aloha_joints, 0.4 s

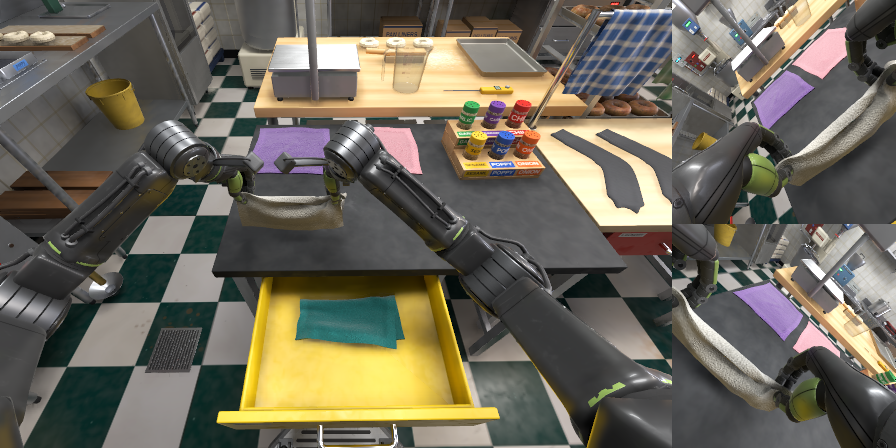R joints 55 7 -50 91 21 -95 44, 552 4 963, -1 -1 -100, 99 13 -1, 6, tips 16 39 123, 24 60 124, 6 59 124, -10 43 56, -22 42 51. L joints 51 40 -43 105 42 -84 36, 547 203 966, -1 1 -100, -99 12 1, 5, tips 16 -42 122, 23 -63 125, 6 -62 124, -10 -43 56, -22 -42 51. Torso joints 445. Base. Head 0 50. Camera 101 2 1410, 64 0 -77, 0 -100 0
[0.888, 0.703, -0.757, 1.825, 0.727, -1.472, 0.626, 0.05, 0.016, -0.042, 0.122, 0.023, -0.063, 0.125, 0.006, -0.062, 0.124, -0.010, -0.043, 0.056, -0.022, -0.042, 0.051, 0.955, 0.127, -0.873, 1.595, 0.371, -1.650, 0.767, 0.06, 0.016, 0.039, 0.123, 0.024, 0.060, 0.124, 0.006, 0.059, 0.124, -0.010, 0.043, 0.056, -0.022, 0.042, 0.051, 0.445, 0.000, 0.000, 0.000, 0.000, 0.871]

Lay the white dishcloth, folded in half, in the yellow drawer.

[0.859, 0.660, -0.798, 1.995, 0.661, -1.592, 0.775, 0.00, 0.017, -0.057, 0.116, 0.022, -0.054, 0.122, 0.006, -0.053, 0.121, -0.010, -0.043, 0.056, -0.022, -0.042, 0.051, 0.903, 0.295, -0.888, 1.855, 0.444, -1.730, 0.839, 0.00, 0.018, 0.058, 0.115, 0.022, 0.053, 0.122, 0.006, 0.052, 0.120, -0.010, 0.042, 0.056, -0.021, 0.042, 0.051, 0.445, 0.000, 0.000, 0.000, 0.000, 0.871]
